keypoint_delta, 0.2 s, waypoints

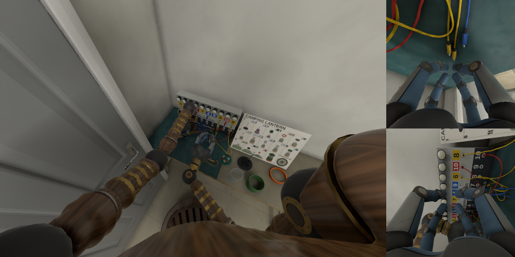R 103 729 449, 44 0 90, -63 71 31, 36, tips 0 -28 179, 28 0 179, 0 28 179, -28 0 179. L -120 888 582, -33 94 -12, 88 26 -40, 18, tips 0 19 179, 19 0 179, 0 -19 179, -19 0 179. Base. Head -10 54. Camera 945, 0 81 58, 100 0 0

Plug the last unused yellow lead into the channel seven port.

R500498500503501500497508501t500501500i500500500m500499500r500500500 L508530496504500491495498494i500500500m500499500r500500499 B500500500 E500500
